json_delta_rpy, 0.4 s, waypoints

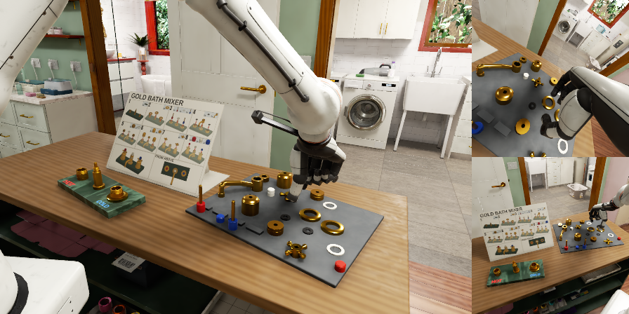R 508 -480 102, 6 10 -99, 91 -42 1, 34, tips 22 28 162, 22 105 163, 9 62 105, -14 57 94, -30 55 84. Base. Camera -191 -369 464, 93 6 -36, 8 -100 2

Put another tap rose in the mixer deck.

{"arm": {"position": {"x": -9.0, "y": -83.0, "z": -37.8}, "rotation": {"roll": -0.9, "pitch": -0.2, "yaw": -4.6}, "thumb": {"thumb_x": -0.1, "thumb_y": -0.1, "thumb_z": 0.0}, "index": {"index_x": 0.1, "index_y": 0.0, "index_z": -0.2}, "middle": {"middle_x": 0.0, "middle_y": 0.1, "middle_z": -0.7}, "ring": {"ring_x": -0.1, "ring_y": -0.1, "ring_z": -0.1}, "little": {"little_x": 0.0, "little_y": 0.4, "little_z": -0.2}}, "base": {"forward": -0.2, "left": 0.0, "turn_left": 0.0}}
